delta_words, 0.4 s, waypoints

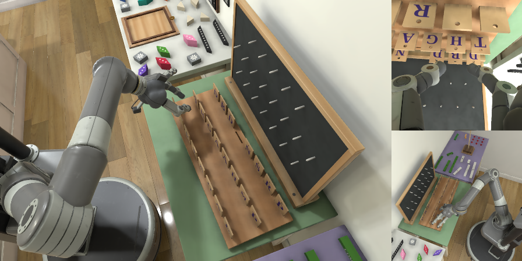R -105 694 556, 62 75 24, -36 0 93, 38, tips 0 -32 176, 30 125 157, 0 30 178, -30 125 157. Base. Camera 851, -7 85 53, 100 8 0

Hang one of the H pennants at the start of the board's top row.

R right 38 down 64 away 15 tipaway 0 close 1t500500500i500500500m500499500r500500500 B500500500
